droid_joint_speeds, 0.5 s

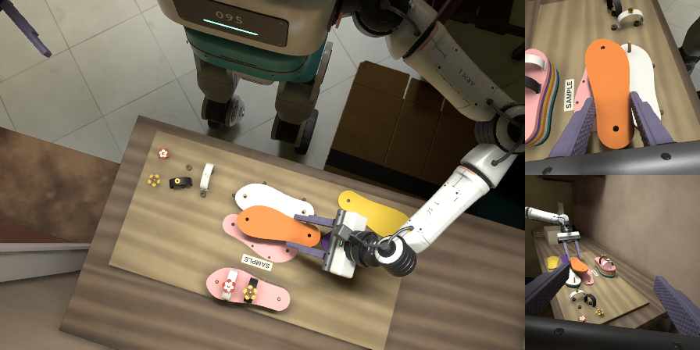R joints -25 45 63 111 -47 89 -48, 327 -372 337, 52 84 -17, 84 -54 -10, 128. L joints 64 68 -78 95 -59 63 -77, 443 229 101, 0 -67 -74, -100 0 0, 53. Torso joints 386. Base. Camera 491 167 1072, -15 -5 -99, -29 96 -1

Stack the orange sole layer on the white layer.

[0.00, 0.00, 0.00, 0.00, 0.00, 0.00, 0.00, 0.00, -0.09, 0.16, -0.03, 0.38, -0.08, -0.18, 0.14, 0.67, 0.000, 0.000, 0.000, 0.000]
